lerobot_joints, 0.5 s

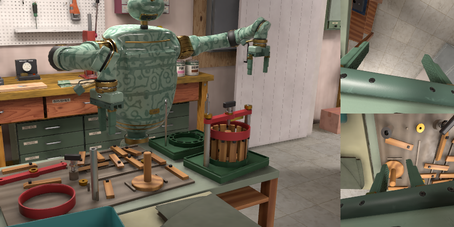R joints 103 58 -92 65 -127 115 54, 547 -483 222, -1 0 -100, -100 -9 1, 37. L joints 129 79 -105 107 148 -130 76, 406 433 302, 0 0 -100, 0 100 0, 110. Torso joints 319. Base. Camera 1511 -1031 570, -74 62 -26, 64 77 1
{"right_j1.pos": 102.6, "right_j2.pos": 57.7, "right_j3.pos": -91.6, "right_j4.pos": 65.2, "right_j5.pos": -126.8, "right_j6.pos": 114.7, "right_j7.pos": 54.0, "right_grip.pos": 33, "left_j1.pos": 128.8, "left_j2.pos": 78.8, "left_j3.pos": -104.5, "left_j4.pos": 106.9, "left_j5.pos": 147.8, "left_j6.pos": -130.3, "left_j7.pos": 75.9, "left_grip.pos": 100, "t1.pos": 319.0, "forward.pos": 0.0, "left.pos": 0.0, "turn_left.pos": 0.0}

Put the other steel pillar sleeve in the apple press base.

{"right_j1.pos": 102.2, "right_j2.pos": 52.8, "right_j3.pos": -93.0, "right_j4.pos": 46.1, "right_j5.pos": -126.1, "right_j6.pos": 112.7, "right_j7.pos": 40.9, "right_grip.pos": 33, "left_j1.pos": 128.8, "left_j2.pos": 78.7, "left_j3.pos": -104.5, "left_j4.pos": 106.9, "left_j5.pos": 147.8, "left_j6.pos": -130.3, "left_j7.pos": 75.9, "left_grip.pos": 100, "t1.pos": 319.1, "forward.pos": 0.0, "left.pos": -0.1, "turn_left.pos": 0.0}
